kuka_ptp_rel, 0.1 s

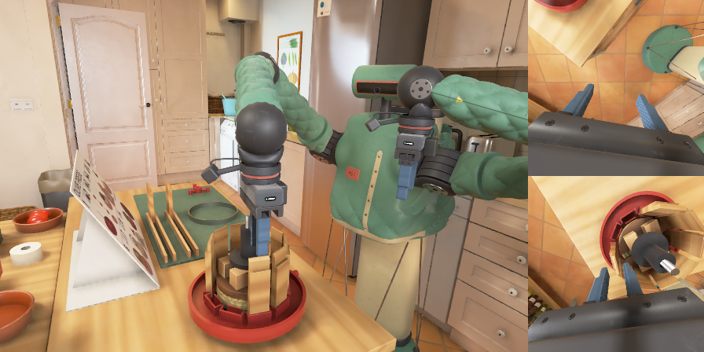R joints 125 -7 -124 67 -41 75 76, 824 255 193, 0 1 -100, -35 -94 -1, 26. L joints 126 72 -94 132 118 -105 -7, 492 342 261, 0 0 -100, -94 -34 0, 76. Torso joints 544. Base. Camera 1150 674 476, -60 -75 -28, -79 62 2

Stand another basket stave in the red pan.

R: PTP_REL {A1 1.02, A2 0.47, A3 0.68, A4 -0.46, A5 -0.09, A6 1.77, A7 -1.24}
